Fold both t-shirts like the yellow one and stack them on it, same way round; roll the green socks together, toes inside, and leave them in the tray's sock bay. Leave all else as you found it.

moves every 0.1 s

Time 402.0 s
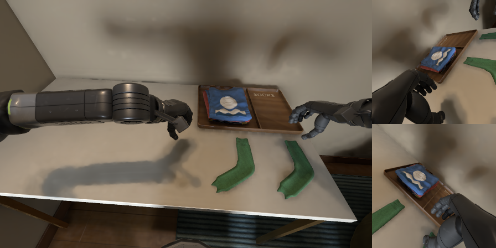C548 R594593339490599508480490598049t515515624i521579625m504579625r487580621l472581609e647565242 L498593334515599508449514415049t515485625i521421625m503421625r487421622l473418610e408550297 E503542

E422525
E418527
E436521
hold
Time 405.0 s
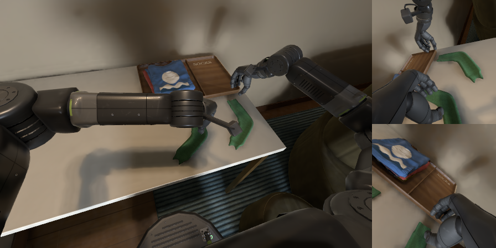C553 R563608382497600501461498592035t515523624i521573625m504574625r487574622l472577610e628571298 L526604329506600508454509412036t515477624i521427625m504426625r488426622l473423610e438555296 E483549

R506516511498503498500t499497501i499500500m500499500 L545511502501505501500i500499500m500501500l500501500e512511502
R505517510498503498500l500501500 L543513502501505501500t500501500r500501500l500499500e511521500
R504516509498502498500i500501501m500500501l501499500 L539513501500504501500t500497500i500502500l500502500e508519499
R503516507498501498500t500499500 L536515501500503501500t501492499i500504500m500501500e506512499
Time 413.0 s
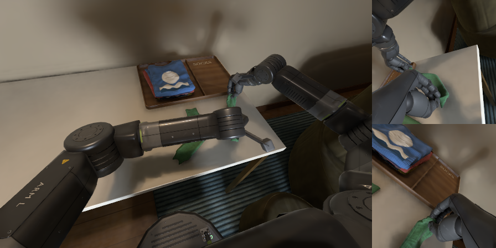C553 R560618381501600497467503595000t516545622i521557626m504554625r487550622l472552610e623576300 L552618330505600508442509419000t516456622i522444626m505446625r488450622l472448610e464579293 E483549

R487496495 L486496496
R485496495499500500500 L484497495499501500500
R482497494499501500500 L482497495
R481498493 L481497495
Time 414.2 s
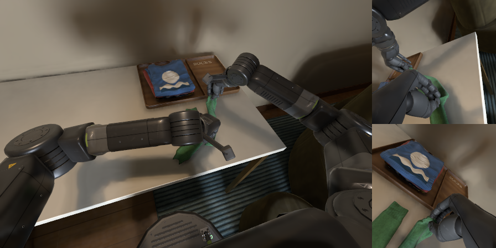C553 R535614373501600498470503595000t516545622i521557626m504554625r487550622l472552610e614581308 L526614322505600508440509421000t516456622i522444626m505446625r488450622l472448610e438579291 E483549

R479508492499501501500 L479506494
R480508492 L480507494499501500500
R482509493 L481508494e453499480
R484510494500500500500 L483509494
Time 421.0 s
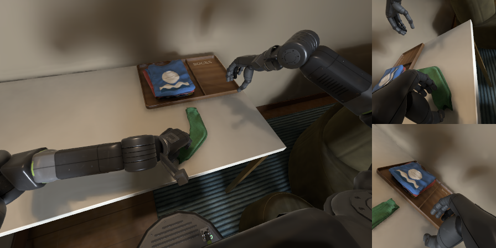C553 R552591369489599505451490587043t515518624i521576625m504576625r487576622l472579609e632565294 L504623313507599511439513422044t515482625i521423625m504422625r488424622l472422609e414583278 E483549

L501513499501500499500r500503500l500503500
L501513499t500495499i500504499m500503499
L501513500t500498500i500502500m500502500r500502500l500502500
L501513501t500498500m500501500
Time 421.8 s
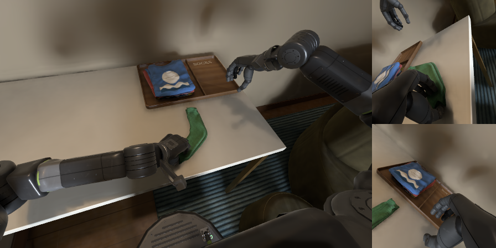C553 R552591369489599505451490587043t515518624i521576625m504576625r487576622l472579609e632565294 L504630313508599512439514422034t515476624i521427625m504426625r488426622l472425609e414589274 E483549

R502504499 Lt500504501
Lt500505501
L501506500
Lt500506501
hold
Lt500507501
L501506501t500502501r500505500l500504500
L502506501t501495500i500503500m500502500r500506500l500505500
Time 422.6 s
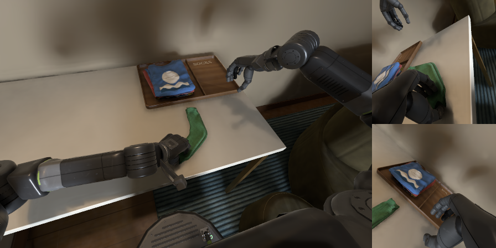C553 R553591369489599505451490587043t515518624i521576625m504576625r487576622l472579609e632565294 L504630313508599511439514422034t515476624i521427625m504427625r488429622l472427609e414589274 E483549

L502506502t501490498i500506499m500503499
L503506503t502484496i500509498m500505499r500503500l500503500
L503505504t501489497i500506499r500502500l500503500
L503503503t501492498i500505499m500504499r500503500l500503500
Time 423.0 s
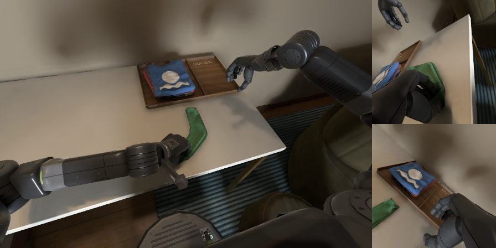C553 R553591369489599505451490587043t515518624i521576625m504576625r487576622l472579609e632565294 L504631313508599511439514422014t516463621i521435624m504432624r488433622l472431609e414589274 E483549

L503502502t500495499i500505500m500503500l500503500
L503502502t500495499i500504499m500503500r500503500l500503500
L503502503t500496499i500504499m500503500r500503500l500503500
L503502503t500496499i500504499m500503500r500503500l500503500
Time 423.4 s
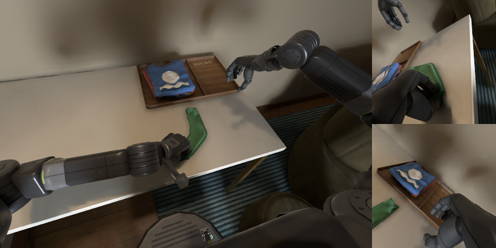C553 R553591369489599505451490587043t515518624i521576625m504576625r487576622l472579609e632565294 L505631314508599512439514422005t516458620i521440623m504436624r488437622l472435609e415589275 E483549

Lm500503500
Lt500497500i500503500r500502500l501502500
Li500503500m500502500r500502500
Lt500496499i500504499m500502500r500502500l500502500
Lt500498499i500503499r500502500l500503500
Lt500501501i500501500r500502500
Lt500503502i500500501m500500501
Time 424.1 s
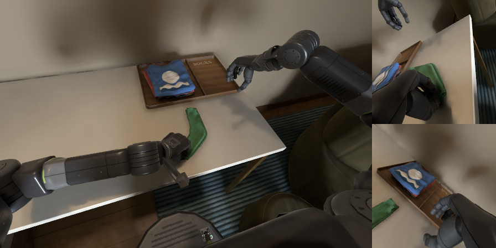C553 R552591369489599505451490587043t515518624i521576625m504576625r487576622l472579609e632565294 L505631314508599512439514422002t516458621i521441624m504439624r488441622l473440609e415589275 E483549

hold
L502502501t500496499i500504499m500502500r500502500l500501500
L502503502t501491497i499506498m500504499l500502500
Lt501490496r500502500
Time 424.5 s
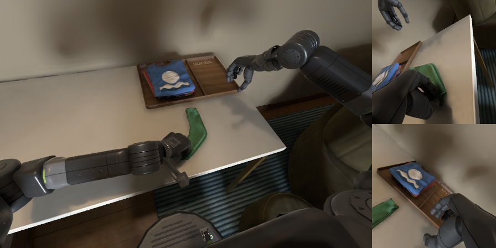C553 R552591369489599505451490587043t515518624i521576625m504576625r487576622l472579609e632565294 L505631315508599512439514422001t516458622i521442624m504441624r488443622l473441609e415589275 E483549

L502503501i500506498
Lr500501500l500501500
L502503501m500502500
hold
L502502501r500501500
Ll500501500
Lt501491497m500502499
Li499507498
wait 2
L502501501497500502500r500501500
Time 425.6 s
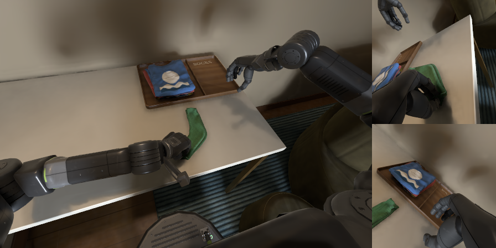C553 R553591369489599505451490587043t515518624i521576625m504576625r487576622l472579609e632565294 L506630315508599512439514422000t516457622i521442624m504443624r488445622l473443609e416589275 E483549

L502500502495500504500l500501500e482485496
L503498503493500505500
L503497503493500506500
L504496503492500506500
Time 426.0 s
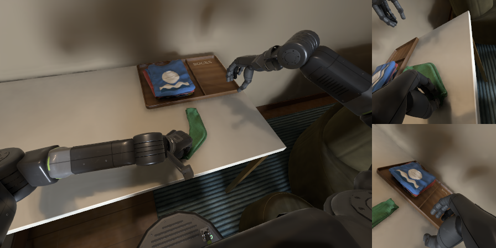C553 R553591369489599505451490587043t515518624i521576625m504576625r487576622l472579609e632565294 L506629315502600503439504421000t516457622i521442625m504443624r488446622l473444609e419584280 E483549

L504497504491500507500m500502500
L504497505490500508500
L504497505490500508500i500508498
L504498505490500508500t501490496
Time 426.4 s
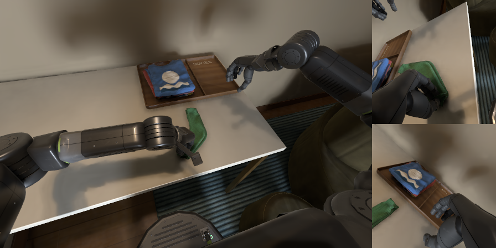C553 R552591369489599505451490587043t515518624i521576625m504576625r487576622l472579609e632565294 L506628316492599490439487422000t516457622i521443625m504444624r488446622l473444609e425578286 E483549

L505498505490500508500m500502499
L506498506490500508500i499508497r500501500l500501500
L506499506489500508500
L506500506489500508500
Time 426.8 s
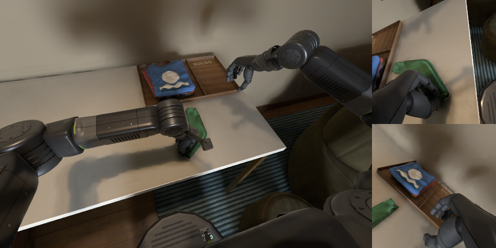C553 R552591369489599505451490587043t515518624i521576625m504576625r487576622l472579609e632565294 L507626317481595476442470425000t515457622i521443625m504444624r488447622l473445609e433574291 E483549

L506501506490500508500t501489496
L506502506491500508500
L505502507491500507500
L505503507491500507500m500502499
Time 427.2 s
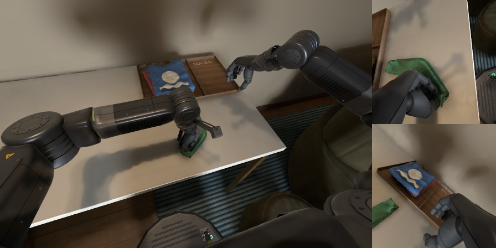C553 R552591369489599505451490587043t515518624i521576625m504576625r487576622l472579609e632565294 L509626319471589463446454430000t515457622i521443625m504444624r488447622l473445609e442571294 E483549

L505504506492500506500
L506504505493500506500
L505504505495500505500
L504503504497500503500
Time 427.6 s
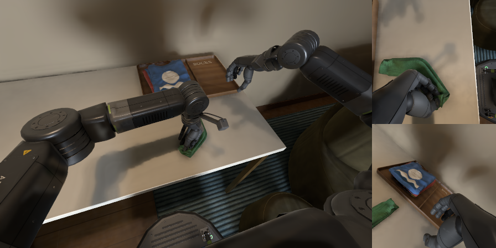C553 R552591369489599505451490587043t515518624i521576625m504576625r487576622l472579609e632565294 L510627320464582455450443435000t515457622i521443625m504444624r488447622l473445609e450570296 E483549

hold
hold
hold
L502502503
L503502504
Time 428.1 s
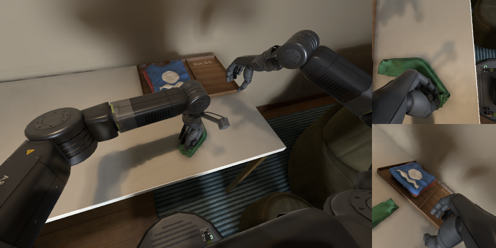C553 R552591369489599505451490587043t515518624i521576625m504576625r487576622l472579609e632565294 L510627321464581454451442436000t515457622i521443625m504444624r488447622l473445609e451570296 E483549

L505502505
L505501505
L505501505
L505502506
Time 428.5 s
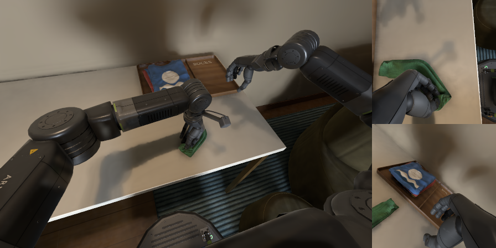C553 R552591369489599505451490587043t515518624i521576625m504576625r487576622l472579609e632565294 L511627322464581454451442436000t515457622i521443625m504444624r488447622l473445609e453570296 E483549

L505502506
L505502505
L505502505
L505502505
